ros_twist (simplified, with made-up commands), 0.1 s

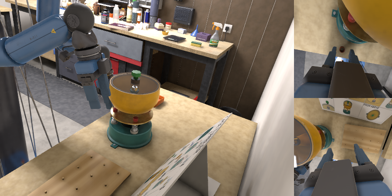R 524 -20 249, 26 10 -96, 32 -95 -1, 70. L 387 222 71, 34 1 -94, 3 -100 0, 42. Camera 904 -464 572, -40 79 -47, 85 51 12

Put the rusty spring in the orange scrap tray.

right_twist: {linear: {x: -0.005, y: -0.086, z: -0.039}, angular: {x: -0.09, y: 0.02, z: -0.01}}
right_gripper: {position: 0.070}
left_twist: {linear: {x: 0.000, y: 0.000, z: 0.000}, angular: {x: 0.00, y: 0.00, z: 0.00}}
left_gripper: {position: 0.042}
